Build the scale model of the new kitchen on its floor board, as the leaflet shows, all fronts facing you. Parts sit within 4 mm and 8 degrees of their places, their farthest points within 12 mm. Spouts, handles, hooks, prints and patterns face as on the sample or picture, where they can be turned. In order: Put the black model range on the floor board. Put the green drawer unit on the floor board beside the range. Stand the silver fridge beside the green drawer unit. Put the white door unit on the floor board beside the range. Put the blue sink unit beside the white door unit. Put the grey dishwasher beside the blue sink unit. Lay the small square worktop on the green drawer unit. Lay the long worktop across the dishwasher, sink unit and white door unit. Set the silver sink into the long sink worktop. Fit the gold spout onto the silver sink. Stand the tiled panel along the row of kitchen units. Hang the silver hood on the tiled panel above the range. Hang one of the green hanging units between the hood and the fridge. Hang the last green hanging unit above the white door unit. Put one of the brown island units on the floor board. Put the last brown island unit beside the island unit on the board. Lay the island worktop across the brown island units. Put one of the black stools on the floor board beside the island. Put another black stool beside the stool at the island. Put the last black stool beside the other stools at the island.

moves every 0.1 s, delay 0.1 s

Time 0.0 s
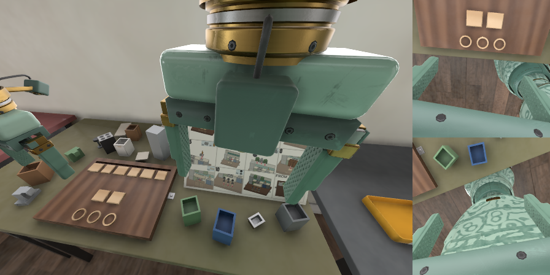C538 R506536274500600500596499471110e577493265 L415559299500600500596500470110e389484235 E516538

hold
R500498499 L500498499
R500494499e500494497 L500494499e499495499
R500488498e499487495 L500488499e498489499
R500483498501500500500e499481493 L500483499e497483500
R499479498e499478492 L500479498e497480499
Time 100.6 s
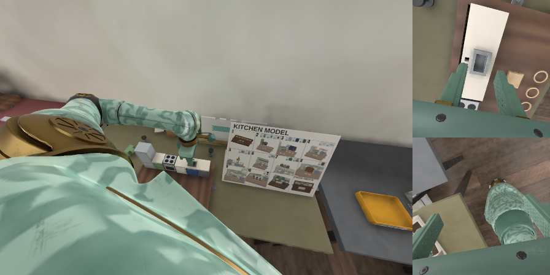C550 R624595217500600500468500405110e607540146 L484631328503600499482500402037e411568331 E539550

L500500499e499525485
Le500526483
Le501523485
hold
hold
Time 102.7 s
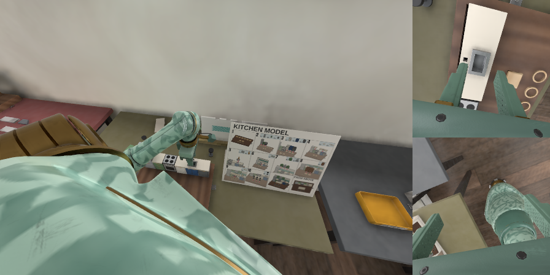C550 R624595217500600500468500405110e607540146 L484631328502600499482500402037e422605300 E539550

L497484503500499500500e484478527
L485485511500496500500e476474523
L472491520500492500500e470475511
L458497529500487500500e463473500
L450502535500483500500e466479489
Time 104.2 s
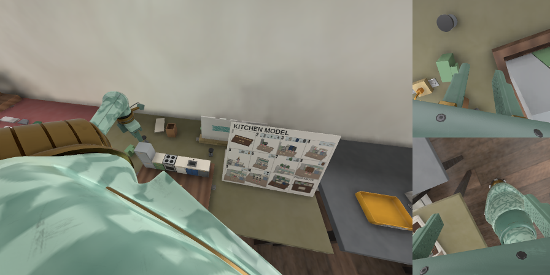C550 R624595217500600500468500405110e607540146 L405636361501600501582500443032e398592290 E539550

L433514492499474501500e499502491
L434514489499476501500e498500495
L438516487499479501500
L445517487500484501500
L461516490500489501500
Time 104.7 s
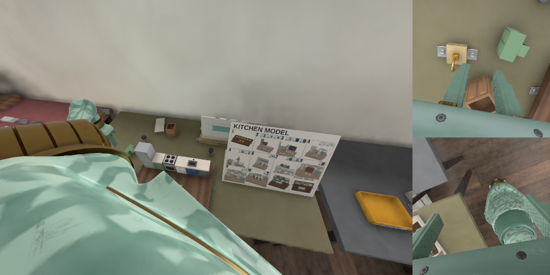C550 R624595217500600500468500405110e607540146 L373644357501600500597499477032e397591289 E539550

L476514493500493501500
L490509496
hold
hold
hold
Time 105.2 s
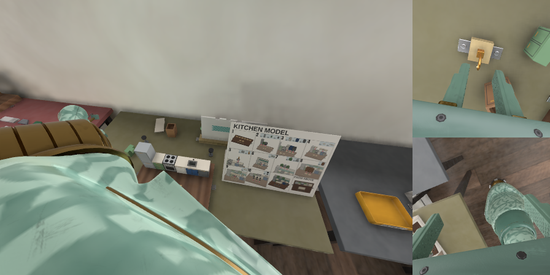C550 R624595217500600500468500405110e607540146 L368647356500600501598500481032e397591289 E539550

L500504503
L499508505
L499512505501500501500
L499515503
L500518501
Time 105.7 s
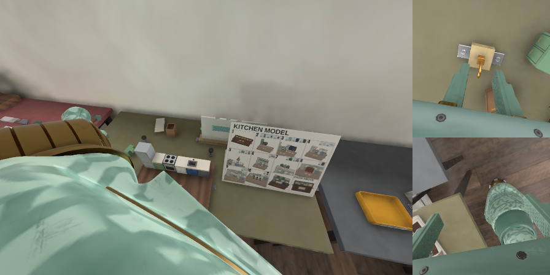C550 R624595217500600500468500405110e607540146 L368652358500600501598501481032e398591291 E539550

L500518500
L500518500
L500515500
L500512500
L500508499500500500468
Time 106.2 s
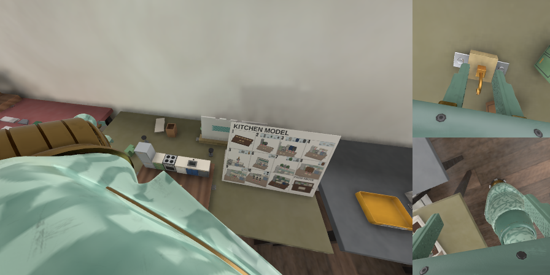C550 R624595217500600500468500405110e607540146 L368660358500600501598501481032e400592293 E539550

L500504499
hold
hold
L500499500
L500492500
L501483500
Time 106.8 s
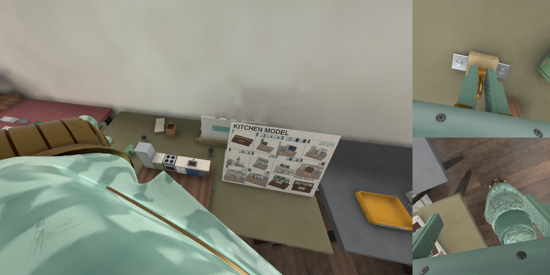C550 R624595217500600500468500405110e607540146 L368660358499600501598501481011e400592293 E539550

L507473502500500499500
L517467505
L533468508500500499500
L548473511501500498500
L559478513e510510500
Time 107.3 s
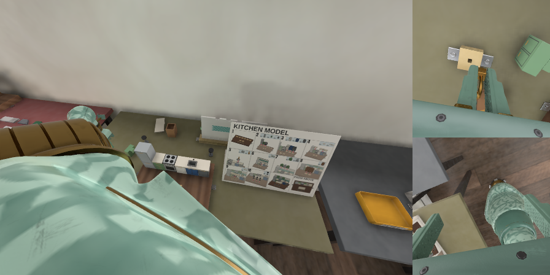C550 R624595217500600500468500405110e607540146 L378646360500600502598500481011e399593289 E539550

L563481512501500497500e511509504
L564485510501500497500
L565487507501500497500
L566488502501500497500
L566489498501500497500e507504505
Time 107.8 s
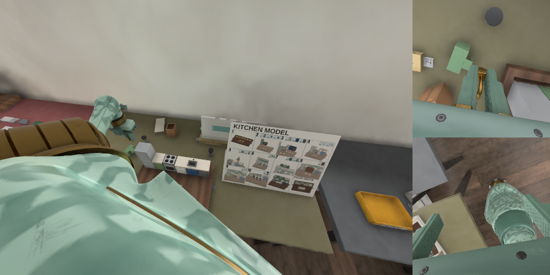C550 R624595217500600500468500405110e607540146 L411638364503600504598497481011e403596291 E539550

L566489493501500497500e507504505
L565490489502500496500e506503505
L564490483502500496500e504502504
L563491478501500496500e505502505
L561492473501500497500e507503506
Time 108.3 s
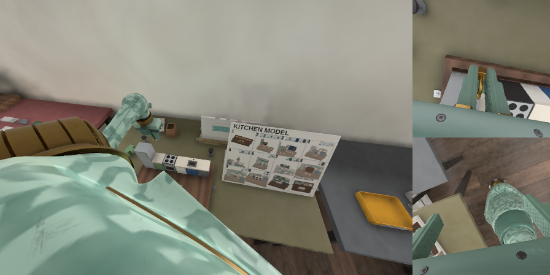C550 R624595217500600500468500405110e607540146 L445632358508599508598493481011e406598293 E539550

L559493470501500497500e509504506
L558496466501500497500e512506506
L556499465e516509506
L550505466500500498500e520513502
L542511471500500498500e522516495
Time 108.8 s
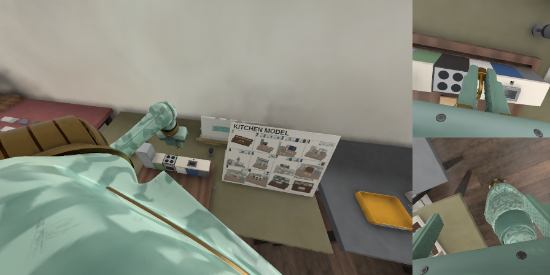C550 R624595217500600500468500405110e607540146 L475631341512599509598490481011e414602296 E539550

L528515480
L515514489501501499500
L505509495
hold
L500500500
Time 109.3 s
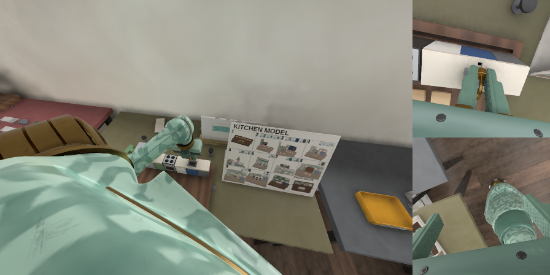C550 R624595217500600500468500405110e607540146 L485637333514599510597489481011e419607292 E539550

hold
hold
L500500502499499499500
L500501504
hold
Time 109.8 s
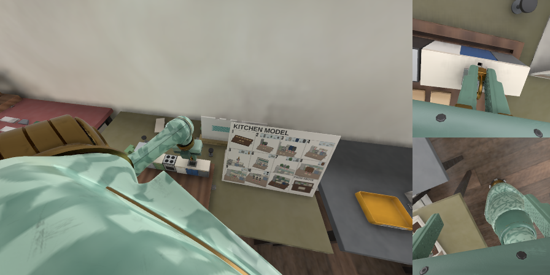C550 R624595217500600500468500405110e607540146 L485637334514599509598488482011e419607292 E539550

L499501501500500499500
L499502500
L500503500
L499502499
L498501499
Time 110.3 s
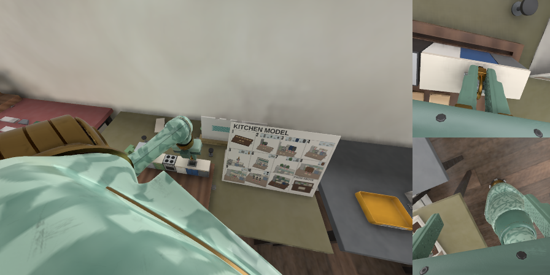C550 R624595217500600500468500405110e607540146 L485638334515598509597487482011e419607291 E539550

L498501499499500501500
L500502499498500503500
L501504500496500506500
L502505500494500507500
L502505500494500508500
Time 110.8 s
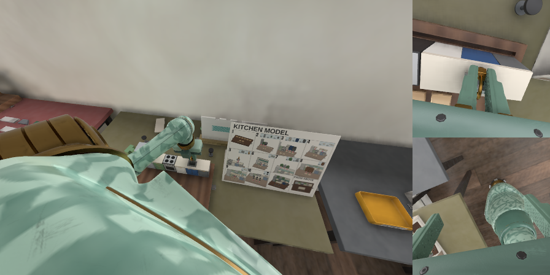C550 R624595217500600500468500405110e607540146 L485639334508600505598493482011e421606296 E539550

L501505501495500507500
L500503501497500504500e500492518
L500501500
hold
hold
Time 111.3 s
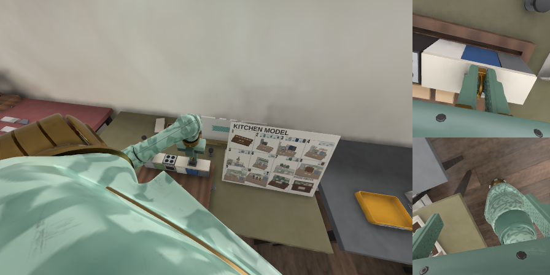C550 R624595217500600500468500405110e607540146 L485640334502600500598498482011e421603303 E539550

L500501500500500501500
hold
hold
L500500500
hold
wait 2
